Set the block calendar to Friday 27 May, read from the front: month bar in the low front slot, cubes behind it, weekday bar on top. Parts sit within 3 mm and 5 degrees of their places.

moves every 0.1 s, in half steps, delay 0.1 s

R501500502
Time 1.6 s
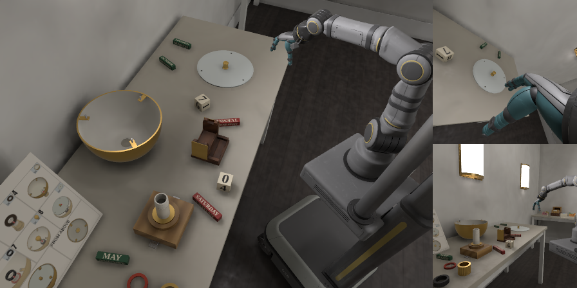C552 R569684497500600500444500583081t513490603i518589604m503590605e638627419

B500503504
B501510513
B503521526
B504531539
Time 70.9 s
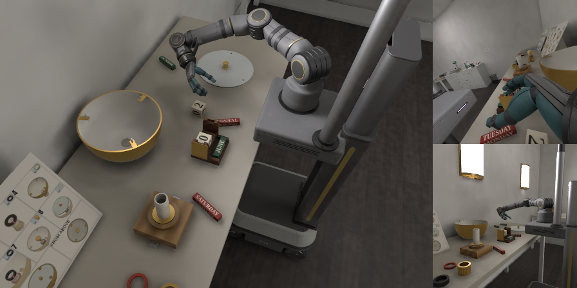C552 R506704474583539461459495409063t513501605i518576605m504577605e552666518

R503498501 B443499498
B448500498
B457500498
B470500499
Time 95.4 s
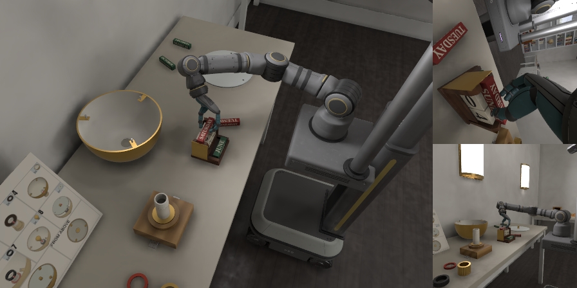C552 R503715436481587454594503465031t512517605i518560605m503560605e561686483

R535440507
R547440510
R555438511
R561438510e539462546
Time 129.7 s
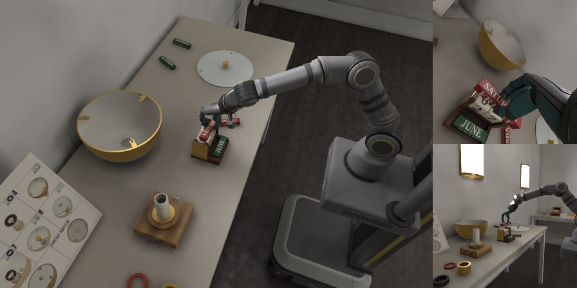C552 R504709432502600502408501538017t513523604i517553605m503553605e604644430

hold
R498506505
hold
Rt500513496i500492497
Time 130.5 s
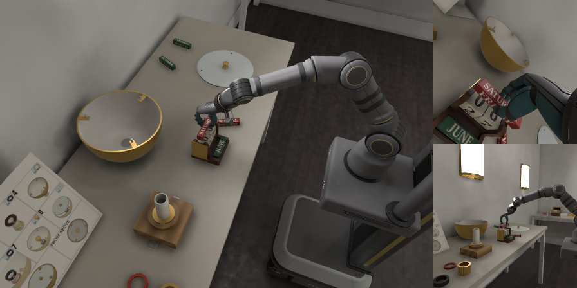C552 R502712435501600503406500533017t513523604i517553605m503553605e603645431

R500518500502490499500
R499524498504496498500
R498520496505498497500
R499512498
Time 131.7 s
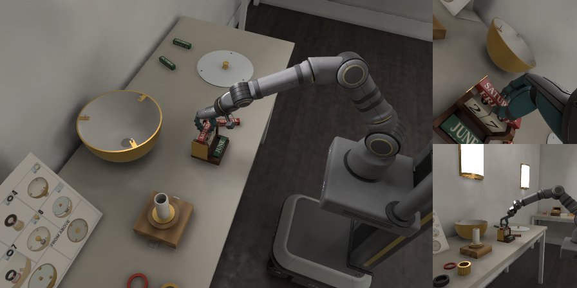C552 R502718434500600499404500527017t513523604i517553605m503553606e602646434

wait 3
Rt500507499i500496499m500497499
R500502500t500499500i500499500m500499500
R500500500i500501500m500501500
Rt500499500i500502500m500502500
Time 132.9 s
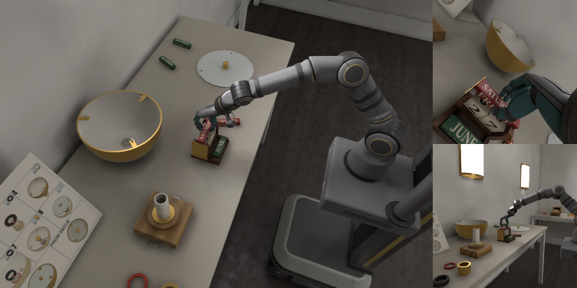C552 R502716434500600499404500527027t513519605i517558605m503558606e603646434

R534440496t500498500
R547440495
R555438493
R560438490
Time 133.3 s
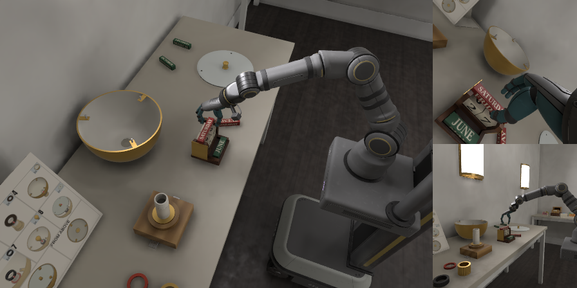C552 R506706434499600499404500527039t513513605i517565605m503565606e609641433

R563440491
R546456493e547474487
R525476496
hold
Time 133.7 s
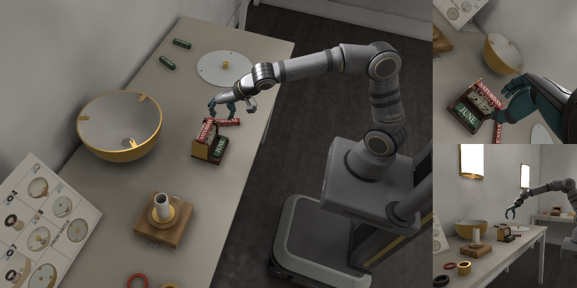C552 R516697432499600499404499527040t513513605i517565605m503566606e619634429

hold
hold
hold
hold
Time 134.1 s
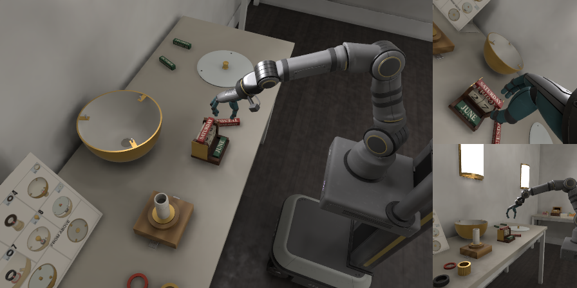C552 R517696432500600499404500527040t513513605i517565605m503566606e620634430

hold
hold
hold
hold
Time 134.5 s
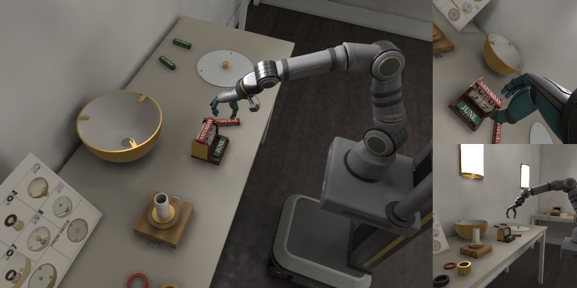C552 R517696432500600499404500527040t513513605i517565605m503566606e620634430

hold
hold
hold
hold
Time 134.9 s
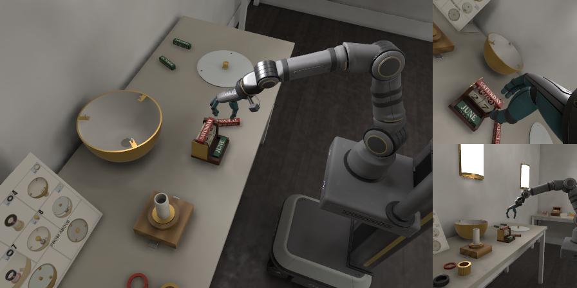C552 R517696432500600499404500527040t513513605i517565605m503566606e620634430

done
